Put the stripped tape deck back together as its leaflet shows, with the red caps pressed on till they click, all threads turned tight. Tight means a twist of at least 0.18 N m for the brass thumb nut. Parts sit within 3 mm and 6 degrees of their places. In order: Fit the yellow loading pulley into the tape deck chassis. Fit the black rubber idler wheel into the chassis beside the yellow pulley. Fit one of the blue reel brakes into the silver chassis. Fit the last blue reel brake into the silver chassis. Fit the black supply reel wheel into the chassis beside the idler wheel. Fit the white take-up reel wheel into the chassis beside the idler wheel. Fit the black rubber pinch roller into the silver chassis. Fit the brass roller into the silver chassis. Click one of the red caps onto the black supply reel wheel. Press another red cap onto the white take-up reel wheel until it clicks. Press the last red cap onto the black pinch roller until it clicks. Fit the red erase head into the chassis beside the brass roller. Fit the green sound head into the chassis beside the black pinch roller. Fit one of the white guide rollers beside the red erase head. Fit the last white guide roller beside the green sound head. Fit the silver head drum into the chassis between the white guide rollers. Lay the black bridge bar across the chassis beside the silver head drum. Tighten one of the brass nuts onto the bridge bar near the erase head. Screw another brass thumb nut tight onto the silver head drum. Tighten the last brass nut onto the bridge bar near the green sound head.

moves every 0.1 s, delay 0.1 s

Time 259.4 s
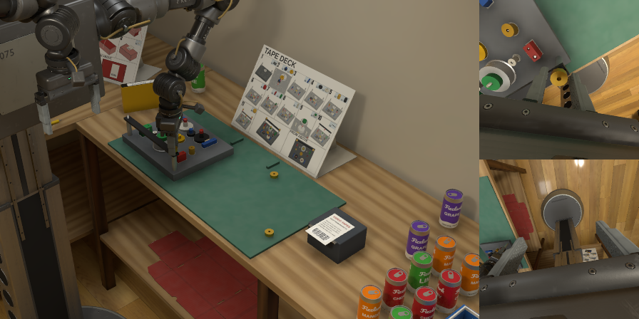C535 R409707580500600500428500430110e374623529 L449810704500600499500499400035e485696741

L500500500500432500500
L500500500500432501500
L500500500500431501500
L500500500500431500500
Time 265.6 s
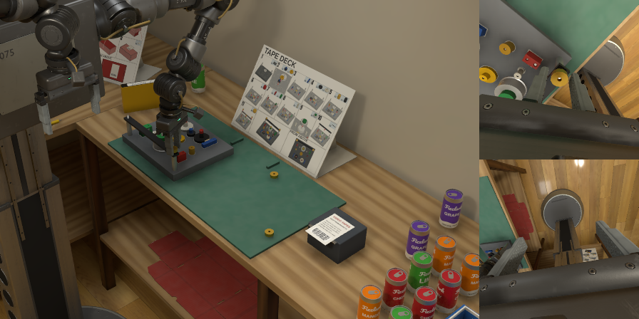C535 R409707580500600500428500430110e374623529 L449810704500600500457500410034e485696741

L500500499500432500500
L500500499500432500500
L500499499500431500500
L500499500500432500500
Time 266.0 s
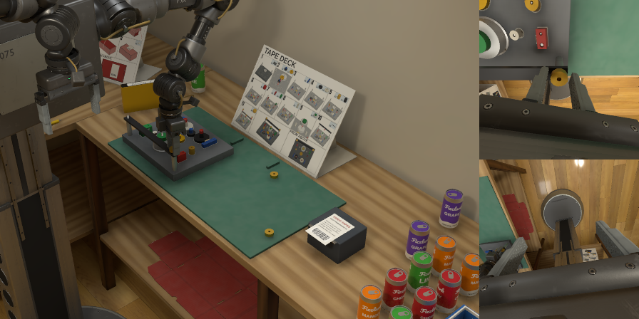C535 R409707580500600500428500430110e374623529 L449810704500600500554499416034e484697741

L500500501500432501500
L500500500500431501500
L500500500500430500500
L500500500501431500500
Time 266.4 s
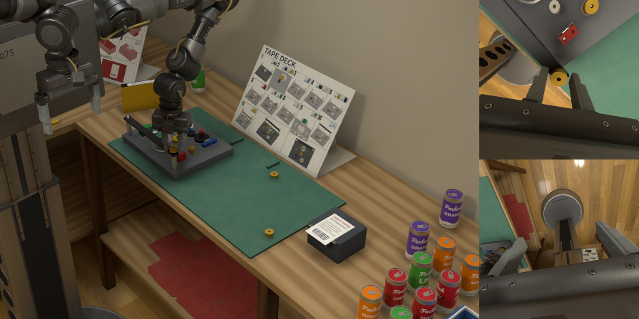C535 R409707580500600500428500430110e374623529 L449810704500600499599500489034e485696741

L499500500501432500500
L500500500500432500500
L499499500500431500500
L500500500500431500500
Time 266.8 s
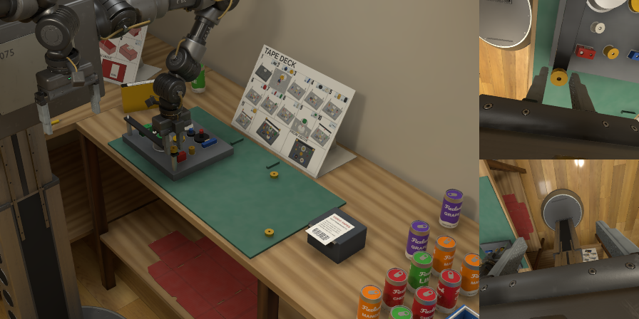C535 R409707580500600500428500430110e374623529 L449810704500600500571500570034e484697741

L500500500500432500500
L500500500500436500500
L500500500500456500500
L500500500500479500500
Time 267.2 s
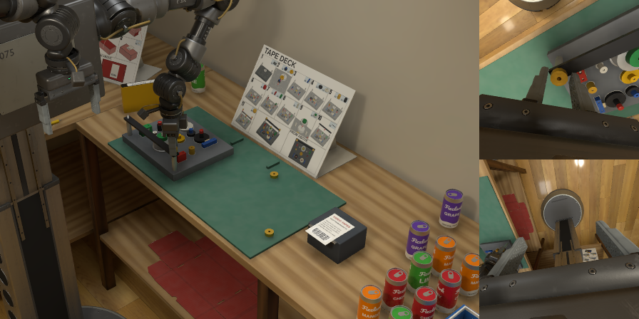C535 R409707580500600500428500430110e374623529 L449810704500600500501500600034e485697741

hold
hold
L499499500500501500466
L499499500500503500500
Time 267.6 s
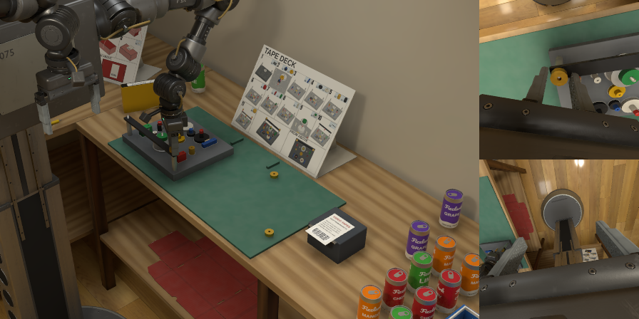C535 R409707580500600500428500430110e374623529 L449810704500600500473500596034e485697741

L500500500500509500500
L500500500500517500500
L500500500500536500500
L500500500500554500500
